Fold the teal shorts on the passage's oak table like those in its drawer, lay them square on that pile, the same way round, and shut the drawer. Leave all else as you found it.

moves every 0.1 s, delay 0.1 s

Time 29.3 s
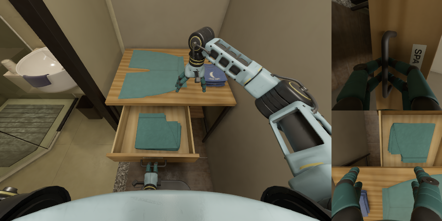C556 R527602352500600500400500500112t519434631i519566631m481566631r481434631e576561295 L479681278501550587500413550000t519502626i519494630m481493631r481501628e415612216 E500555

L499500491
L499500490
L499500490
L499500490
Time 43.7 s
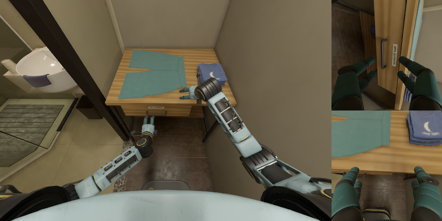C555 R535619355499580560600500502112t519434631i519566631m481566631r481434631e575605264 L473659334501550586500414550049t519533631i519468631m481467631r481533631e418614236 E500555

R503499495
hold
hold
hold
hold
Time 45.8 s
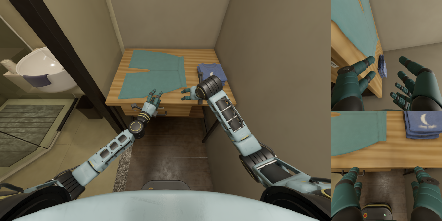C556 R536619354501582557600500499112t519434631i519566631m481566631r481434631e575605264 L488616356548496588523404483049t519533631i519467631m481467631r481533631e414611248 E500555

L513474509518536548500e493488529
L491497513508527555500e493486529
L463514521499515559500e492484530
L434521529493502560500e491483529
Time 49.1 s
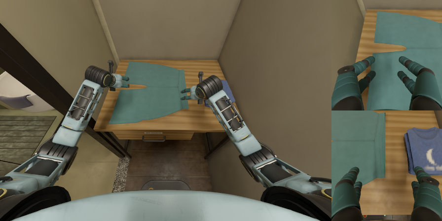C556 R536618354501582557600500499112t519434631i519566631m481566631r481434631e575605268 L434613372501574567600500499049t519533631i519467631m481467631r481533631e409599271 E500555

B563497500
B563498500
B562498499
B561498499
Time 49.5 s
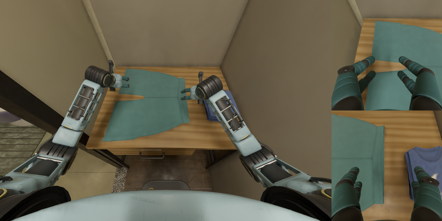C556 R536618353501582557600500499112t519434631i519566631m481566631r481434631e575605267 L434613372501575567600500499049t519533631i519467631m481467631r481533631e408599271 E500555

B559497500
B557497500
B554498499
B551498499
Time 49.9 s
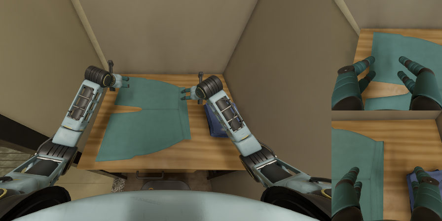C556 R536618353501582557600500499112t519434631i519566631m481566631r481434631e575605267 L434613372501575567600500499049t519533631i519467631m481467631r481533631e408599270 E500555

B547498500
L500499498 B543498500
B539499500
B534499499
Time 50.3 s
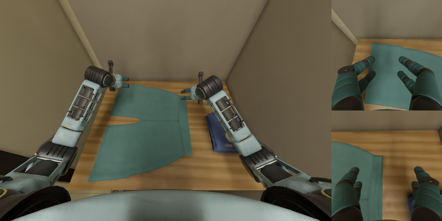C556 R536618353501582557600500499112t519434631i519566631m481566631r481434631e575605266 L434614372501575567600500499049t519533631i519467631m481467631r481533631e408599269 E500555

B529499499
B523499500
B518499500
B512499500
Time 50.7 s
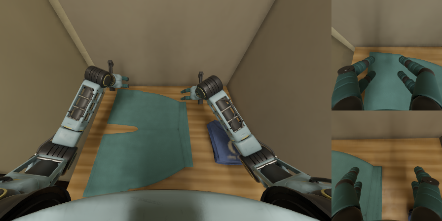C556 R536618353501582557600500499112t519434631i519566631m481566631r481434631e575605264 L434614372501575567600500499049t519533631i519467631m481467631r481533631e408599268 E500555

B506500500
hold
hold
hold
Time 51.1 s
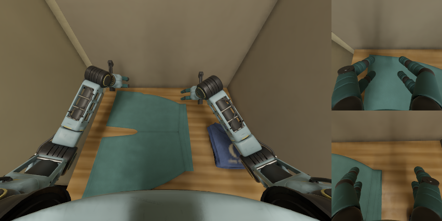C556 R536618353501582557600500499112t519434631i519566631m481566631r481434631e575605264 L434613372501574567600500499049t519533631i519467631m481467631r481533631e408599267 E500555

hold
Rt500501500i500499500m500499500r500501500 Lt500499500i500501500m500501500r500499500
R500500500t500512500i500488500m500488500r500512500 L500500500
R499501499 L499501500
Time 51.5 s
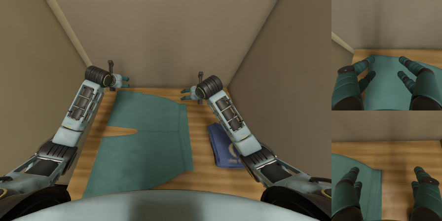C556 R536618353501582557600500499112t519435631i519565631m481565631r481435631e575605264 L434614372501575567600500499049t519533631i519468631m481467631r481533631e408599268 E500555

R498502499t500511500i500489500m500489500r500511500 L498503501
R497504500t500511499i500490499m500490499r500510499 L497505503
R496506502t500511500i500489500m500489500r500511500 L497507505
R495508502t500511500i500489500m500489500r500511500 L496509506
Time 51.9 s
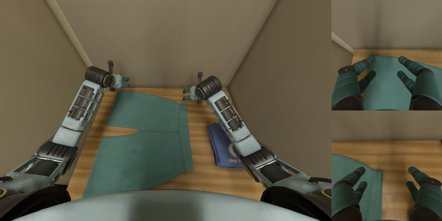C556 R535619354501582557600500499083t519451631i519551631m481551631r481449631e574605264 L433615373501574567600500499048t519532631i519468631m481467631r481532631e409599268 E500555

R494509503t500512500i500488500m500488500r500512500 L495511507
R493510502t500512500i500489500m500489500r500511500 L494512507
R492511503t500505500i500489500m500489500r500511500 L493513508
R491513503t500504500i500495500m500495500r500505500 L493514510
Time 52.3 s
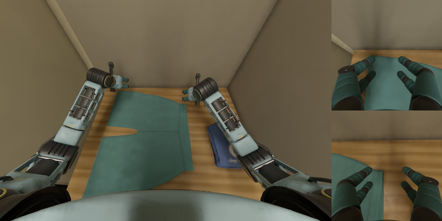C556 R533623355501582557600500499056t519465631i519538631m481538631r481462631e573606265 L431619376501575567600500499048t519532631i519468631m481467631r481532631e409599269 E500555

R491514504t500501500i500499500m500499500r500501500 L492515511
R491514505t500509498i500490498m500490498r500510498 L492517511
R490514505t500501500i500498500m500498500r500501500 L491517511
R490515504t500508499i500487498m500487498r500513498 L492517511
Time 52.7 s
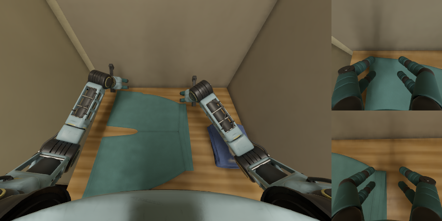C556 R530627357501582557600500499044t519470630i519531631m481531631r481469631e570606265 L428624380501575567600500499048t519532631i519468631m481467631r481532631e411598270 E500555

R490515504t500497501i500503501m500502501r500498501 L492517512
R490515504i500503500m500503500r500497500 L492518512
R490514505 L491518512
R490514505i500503500r500497500 L491517511
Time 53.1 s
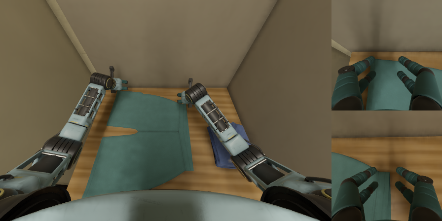C556 R526633359501582557600500499045t519469631i519530631m481530631r481470631e567606265 L426631384501575567600500498048t519532631i519468631m481467631r481532631e413597273 E500555

R490514504 L492516511
R490513503 L492515510
R492513503 L493514510
R492512503 L494513509500499500500
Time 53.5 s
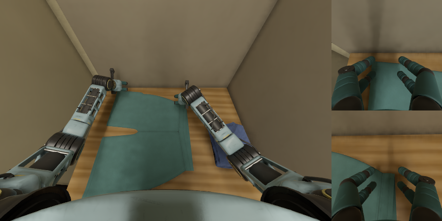C556 R523638360501582557600500499047t519468631i519532631m481532631r481468631e564607266 L423636388501575567600500499048t519532631i519468631m481467631r481532631e415595275 E500555

R493510503 L495512508
R494509503 L495511507
R495507502e497497505 L495509505
R496506501 L496507504
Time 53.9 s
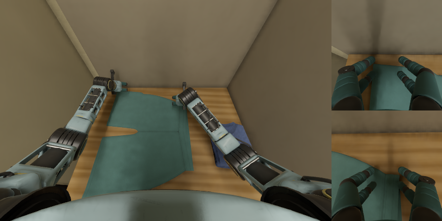C556 R521641362501582557600500499047t519468631i519532631m481532631r481468631e562606267 L421641392501575567600500499048t519532631i519468631m481467631r481532631e417593278 E500555

R497505501 L498505503
L499503502
R499501500
hold
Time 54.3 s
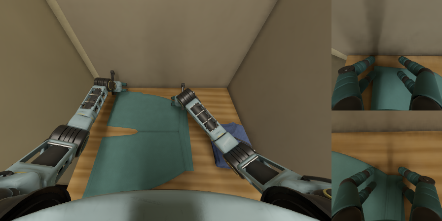C556 R520643362501582557600500499047t519468631i519532631m481532631r481468631e562606267 L420643393500575566600500499048t519532631i519468631m481467631r481532631e418592280 E500555

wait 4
L501498498
hold
hold
hold
R501500499
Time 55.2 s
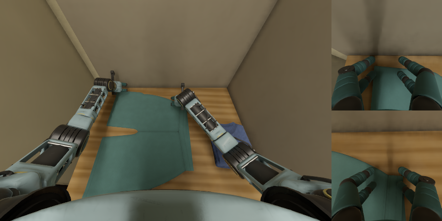C556 R519643362501582557600500499047t519468631i519532631m481532631r481468631e562606267 L420643393500575567600500499048t519532631i519468631m481467631r481532631e418593280 E500555

R501501499 L501500499
R501502499 L502501499
R500502499 L502502499
R500502499 L502503498
R499503499 L502503498
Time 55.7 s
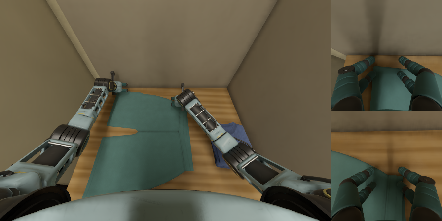C556 R519644362501582557600500499047t519468631i519532631m481532631r481468631e562606267 L420644393500575567600500499048t519532631i519468631m481467631r481532631e418593280 E500555

L502503498
R499502499 L502503499
R500502499
L501501499
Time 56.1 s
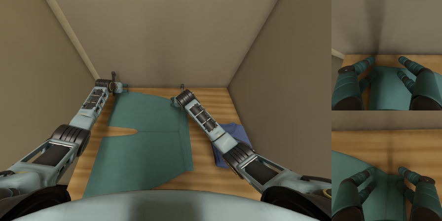C556 R519645362501582557600500499047t519468631i519532631m481532631r481468631e561606267 L420645393500575566600500499048t519532631i519468631m481467631r481532631e419593280 E500555

hold
R501501498 L501500498
L501501498
R501502499
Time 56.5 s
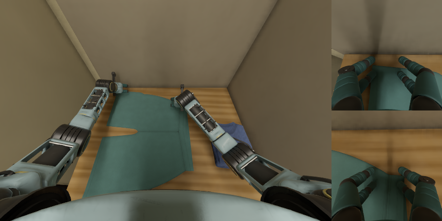C556 R519646362501582557600500499047t519468631i519532631m481532631r481468631e561606267 L421645393500575567600500499048t519532631i519468631m481467631r481532631e419593280 E500555

L501501499
R500502499 L500501499
hold
R500501499 L500501498
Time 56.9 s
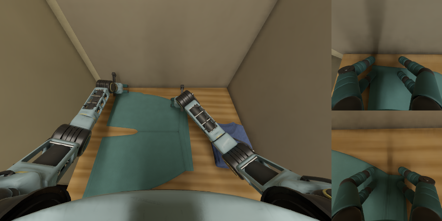C556 R519646362501582557600500499047t519468631i519532631m481532631r481468631e561606267 L421646393500575567600500499048t519532631i519468631m481467631r481532631e419593280 E500555

R501501499
R501501499 L501501498
R501501499
R501502499 L501501499
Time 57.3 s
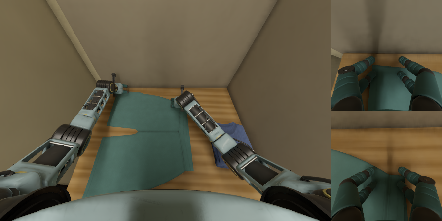C556 R519647362501582557600500499047t519468631i519532631m481532631r481468631e561606267 L421647393500575567600500499048t519532631i519468631m481467631r481532631e419593280 E500555

hold
R500501499 L501501499
R500501499
R500502499 L500501499m500501500
Rm500501501 L500502499
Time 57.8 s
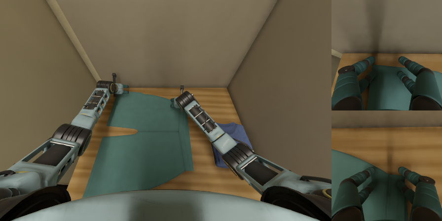C556 R519647363501582557600500499047t519468631i519532631m481532631r481468631e561606267 L421647393500575567600500499048t519532631i519468631m481467631r481532631e420593281 E500555

R501503499
R501500499 L501499499
hold
Rr500499500
hold
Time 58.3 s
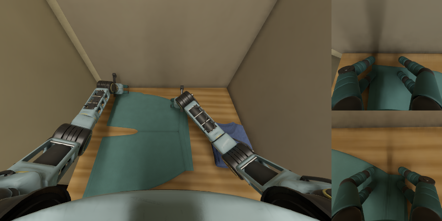C556 R519647362501582557600500499047t519468631i519532631m481532631r481468631e561606267 L421647393500575567600500499048t519532631i519468631m481467631r481532631e420593281 E500555

Lm500502501r500501501
hold
Rm500501500 L500500499
hold
L500501499
R500502500 Lm500501500
L501502499
Lm500501499
Lr500500499
Rm500501500
Rr500500501
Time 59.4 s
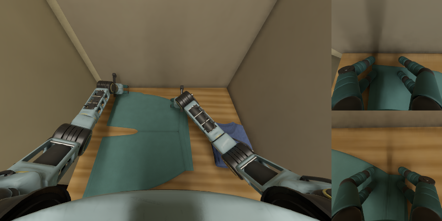C555 R519647363501582557600500499047t519468631i519532631m481532631r481468631e561606267 L421647393500575567600500499048t519532631i519468631m481468631r481532631e420592281 E500555

R501501499 Lm500501500
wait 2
R501502499
R501503499
Rr500499500 L500502499
R501504500t500501500i500499500m500500501r500502500
R500504500t500506499i500491499m500491499r500510498 L501502499t500493499i500510499m500510499r500490499
R499504500t500504500i500496500m500496500r500504500 L503502499t500495500i500504500m500504500r500496500
R498504500t500510498i500485497m500483497r500517496 L504502499t500496499i500506499m500506499r500494499
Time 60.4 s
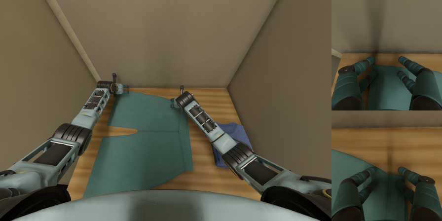C555 R519647363501582557600500499040t519471631i519528631m481531631r481471631e560607268 L421647394500574567600500499041t519529631i519472631m481471630r481530631e420592282 E500555

R497504499t500519494i500472490m500469490r500531489 L504502499t500487497i500520495m500521495r500479495
Rt500528489i500461480m500458480r500542479 L504502499t500496499i500506499m500506499r500494499
R497503499t500521492i500472486m500469485r500531485 L504502499t500487497i500519494m500519495r500481495
R498501500t500487506i500519508m500517507r500484506 L503501499t500503502i500493503m500495503r500504502
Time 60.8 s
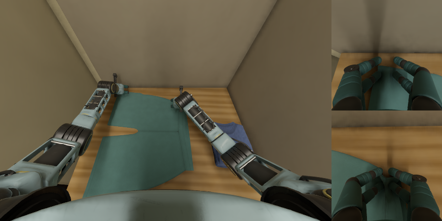C555 R518648363501582557600500499000t519491625i519502622m481508625r481491625e560606267 L422648393500575567600500499020t519520629i519484629m481482628r481520629e420593281 E500555

R498500500t500488506i500519509m500518508r500483507 L504501499i500494503m500494503
R498500500m500520508r500482507 L503501499t500504503i500491504m500493504r500504503
R497502499t500498501i500505503m500510504r500492504 L503501499t500498501i500499501m500498502r500499502
R497504500t500504499i500494499m500496499r500506499 L503502500t500492497i500512496m500510497r500489497
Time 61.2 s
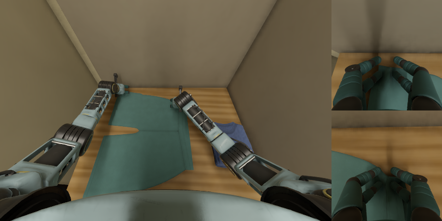C555 R517647363501582557600500499022t519480631i519518630m481518631r481479631e559606268 L423647393500574567600500499025t519522631i519480631m481481630r481521631e421593281 E500555

R497504500t500504500i500497500m500498500r500505499 L504502500t500495500i500504500m500502501r500497500
Rt500509497i500487495m500484494r500516494 L504502500t500494498i500509497m500509497r500491497
R498504500t500517493i500476488m500471487r500528487 L504502500t500487495i500518492m500519492r500480491
R497503500t500525487i500465477m500461476r500537476 L504502500t500498499i500504499m500504499r500496499
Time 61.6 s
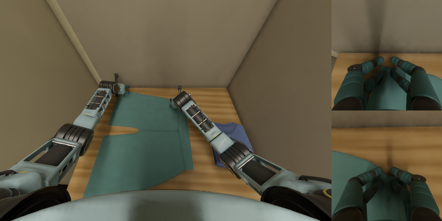C555 R516648363501582557600500499007t519487629i519510628m481512629r481488629e558606268 L424647393500575567600500499010t519514630i519488629m481487629r481514629e421593281 E500555

R497502500t500498503i500504504m500508503r500493503 L504501499t500491497i500514494m500515494r500485494
R497502499t500496504i500506506 L504501499t500503504i500495505m500494503r500507503
R497502500t500498503 L504501499t500502503i500496504
R497502500t500502502i500501503m500506503 L505501499t500501503i500497504
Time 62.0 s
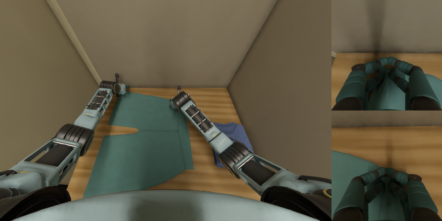C555 R515648363501582557600500499002t519489630i519507630m481511628r481489629e558606268 L425648393500575567600500499000t519510630i519494628m481488629r481511629e421593281 E500555

R497502500t500504501i500497501 Lt500497501i500501502
Rt500505500i500495500m500505502 L503502500t500495500i500503501
Rt500506500i500495500 L502502500t500494500i500504500
Rt500506499i500494499 Lt500494500i500505500
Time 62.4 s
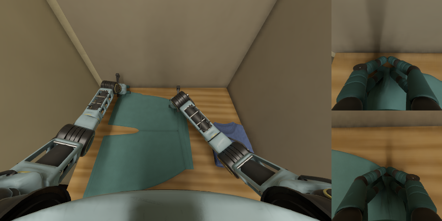C555 R514648363501582557600500499000t519493632i519506632m481515630r481487630e557606269 L426647393500575567600500499000t519508631i519493631m481485630r481515630e422593281 E500555

Rt500507499i500494499 Lt500494500i500506500
Rt500510495i500485493m500490497r500510497 Lt500495498i500507497m500504499r500497499
Rt500520488i500469480m500474488r500526487 Lt500483490i500525485m500522490r500478491
Rt500530478i500457462m500461473r500539473 Lt500472481i500539469m500537477r500463478
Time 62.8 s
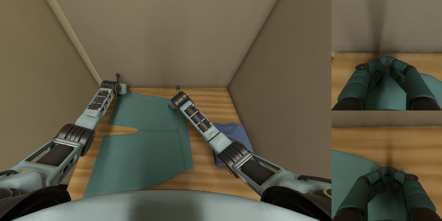C555 R514648363501582557600500499000t519495632i519506633m481512629r481490629e557606269 L426647393500575567600501499000t519505632i519494633m481486630r481514630e422593281 E500555

Rt500532475i500454456m500462470r500537469 Lt500467475i500545457m500540468r500460469
Rt500531476 Lm500538469r500463470
Rr500537470
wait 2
L500500498501500500500
R501501499501499500500 L500498496
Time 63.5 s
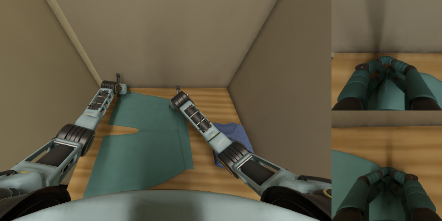C555 R514648363501582557600500499000t519497630i519506632m481509628r481493628e557606268 L426648393500574567600500499000t519503631i519494632m481491628r481508628e422593281 E500555

R501500498 L500496493501500499500
R501498496 L500493491
R501495493501500500500 L501489488501500500500
R501492491502500500500 L501486486
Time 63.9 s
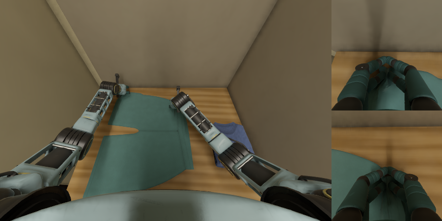C556 R514647361500582558600500500000t519497630i519506632m481509628r481493628e558607267 L426646390501574567600500499000t519503631i519494632m481491628r481508628e420596277 E500555

R501490490 L500484484502500500500
R500489489502500500500 L500482483
R500488488502500500500 L500481481502500500500
R500488487502500500500 L501480480
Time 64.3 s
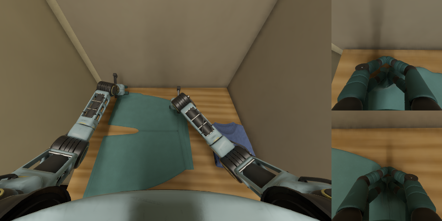C556 R514644358500580560600500500000t519497630i519506632m481509628r481493628e559608264 L426640385501573569600500499000t519503631i519494632m481492628r481508628e416600271 E500555

R501487487502500500500 L501479479502500500500
R501487487502500500500 L501478478
R501487487502500500500 L500478478
R501487486502500500500e507502495 L500478478501500500500e486502484
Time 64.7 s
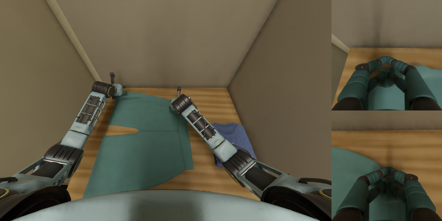C556 R514640354500579561600500500000t519497630i519506632m481509628r481493628e561610261 L426633378501571570600500499000t519503631i519494632m481492628r481508628e411602265 E500555

R500487486502500500500 L500479479502500500500
R500487487502500500500 L500479479
R500487488502500500500 L500480480
R501488488502500500500 L500481481501500500500
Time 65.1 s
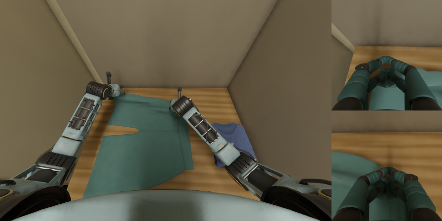C556 R514635350500577563600500500000t519497630i519506632m481509628r481493628e563610259 L426627372501570571600500500000t519503631i519494632m481492628r481508628e407603259 E500555

R501490489502500500500 L501482483
R501491490 L501484484501500500500
R501492492502500500500 L501486486501500500500
R501493493 L500489488501500500500
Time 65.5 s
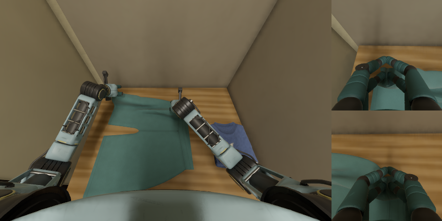C556 R514632347500576565600500500000t519497630i519506632m481509628r481493628e564611258 L426621366501569572600500500000t519503631i519494632m481492628r481508628e405603256 E500555

R501494494 L500491492
L500494494
hold
L501498498
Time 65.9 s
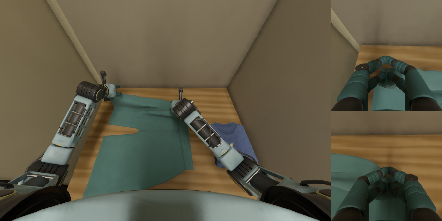C556 R514631346500575566600500500000t519497630i519506632m481509628r481493628e565611257 L426619364501569573600500500000t519503631i519494632m481492628r481508628e404603254 E500555

hold
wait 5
R500499501 L501499501 B498500500
R500499503 L501499503 B496500500
R501499504 L501499504 B495500500
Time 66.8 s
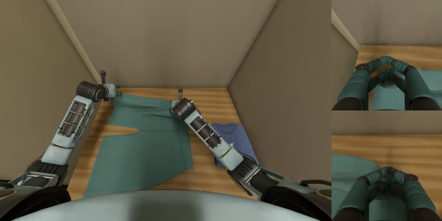C556 R514631346500576565600500500000t519497630i519506632m481509628r481493628e565611257 L426619364501569573600500500000t519503631i519494632m481492628r481508628e404603254 E500555

R501499506 L500499505 B494500500
R501499508 L501499508 B492500500
R501499511 L500499510 B490500500
R500498511 L501498512 B489500500
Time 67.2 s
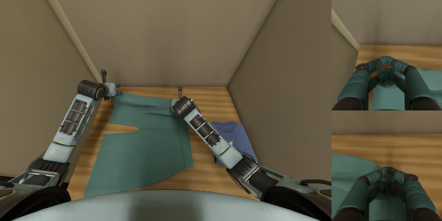C556 R514631348500576565600500500000t519497630i519506632m481509628r481493628e564611258 L426619367501569572600500499000t519503631i519494632m481492628r481508628e405603256 E500555

R500499513 L500498513 B488500500
R501499514 L501498515 B487500500
R501500516e497494513 L501499516 B486500500
R501499517e497493514 L501499517 B485500500
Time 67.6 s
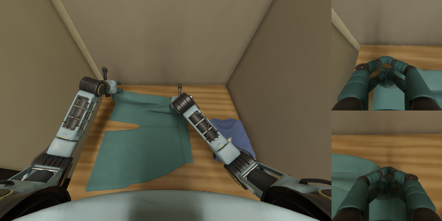C556 R514631353500576565600500500000t519497630i519506632m481509628r481493628e562609261 L426619372501569572600500500000t519503631i519494632m481492628r481508628e407602261 E500555

R501499518e496492514 L500499517 B484500500
R501499519e494492514 L500499518 B484500500
R501499519e493492514 L501498519 B483500500
R501499520e493492514 L501498520 B483500500
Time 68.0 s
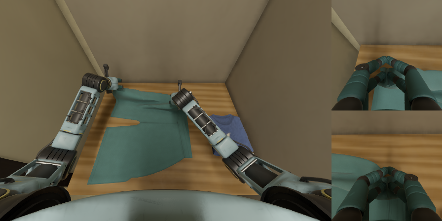C556 R514631360500576565600500500000t519497630i519506632m481509628r481493628e561607266 L426619378501569572600500500000t519503631i519494632m481492628r481508628e409600266 E500555

R501499520e493491514 L501499520 B483500500
R501498520e493491515 L501499520 B483500500
R501499521 L501499521 B482500500
R501499520 L500498520 B482500500
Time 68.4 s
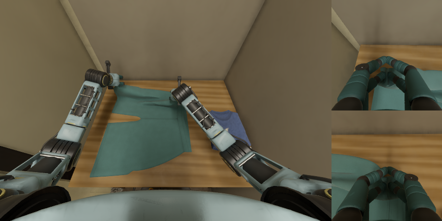C556 R514631367500576565600500500000t519497630i519506632m481509628r481493628e558604270 L426619386501569572600500499000t519503631i519494632m481492628r481508628e412597271 E500555

R500499519 L501498519 B483500500
R500499519 L501498519 B484500499
R501499519 L501499518 B484500499
R501499518 L501499518 B485500500
